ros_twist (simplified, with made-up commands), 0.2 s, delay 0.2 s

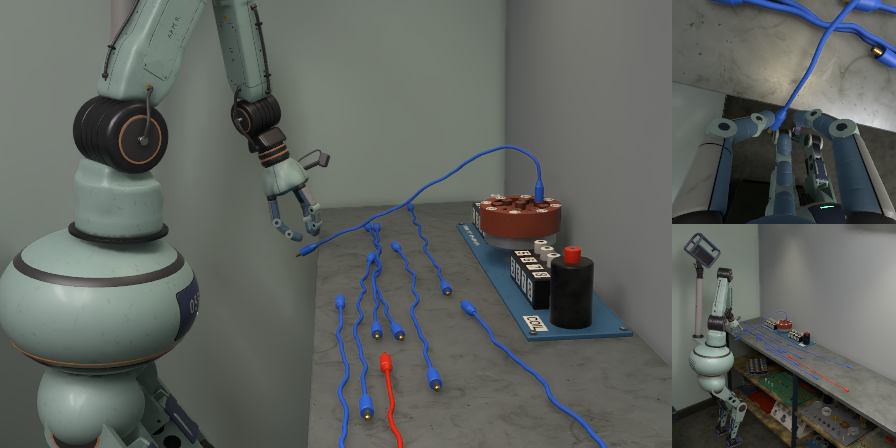R 266 204 34, 34 -5 -94, -25 -97 -4, 26, tips 0 -21 147, 18 10 147, -18 11 146. Base. Camera 331 -1282 432, 0 97 -25, 100 -1 -5

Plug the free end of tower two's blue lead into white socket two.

twist: {linear: {x: 0.034, y: -0.018, z: -0.043}, angular: {x: 0.00, y: 0.00, z: 0.00}}
gripper: {position: 0.026}
thumb: {thumb_x: 0.000, thumb_y: 0.000, thumb_z: 0.000}
index: {index_x: 0.000, index_y: 0.000, index_z: 0.000}
middle: {middle_x: 0.000, middle_y: 0.000, middle_z: 0.000}
cmd_vel: {linear: {x: 0.000, y: 0.000}, angular: {z: 0.00}}
